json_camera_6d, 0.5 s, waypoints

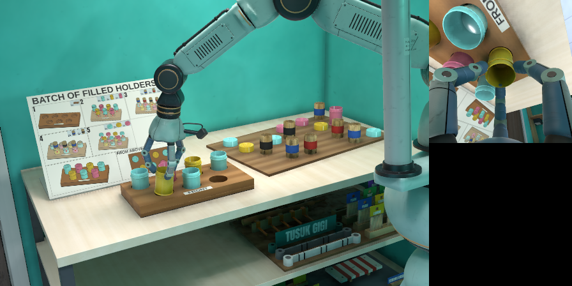R -130 69 1371, -10 93 36, -64 22 -74, 41, tips 0 -29 146, 26 15 146, -23 13 146. Base. Camera 602, -5 -94 -33
{"arm": {"position": [-0.130, 0.069, 1.371], "rotation": [0.766, 0.302, -0.567, -0.635, 0.222, -0.740], "gripper": 0.041, "thumb": [0.000, -0.029, 0.146], "index": [0.026, 0.015, 0.146], "middle": [-0.023, 0.013, 0.146]}, "base": [0.000, 0.000, 0.000]}

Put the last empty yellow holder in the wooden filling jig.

{"arm": {"position": [-0.131, 0.079, 1.374], "rotation": [0.770, 0.267, -0.580, -0.636, 0.248, -0.731], "gripper": 0.026, "thumb": [0.000, -0.019, 0.142], "index": [0.012, 0.007, 0.140], "middle": [-0.010, 0.005, 0.141]}, "base": [0.000, 0.000, 0.000]}
